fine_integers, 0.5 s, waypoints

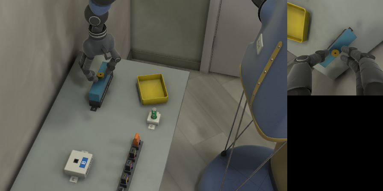R 696 -108 898, 0 0 -100, 94 33 0, 34, tips 0 -29 177, 15 28 178, -15 28 178. Camera 674 1102 2117, -7 -66 -74, -100 9 2
69550,-10831,89788,-18127,-25621,34,3438,0,-2927,17670,1517,2764,17810,-1517,2758,17785

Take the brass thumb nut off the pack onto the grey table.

69616,-10820,89876,-21623,-22768,3,3377,0,-2983,17677,1517,2708,17817,-1517,2689,17784
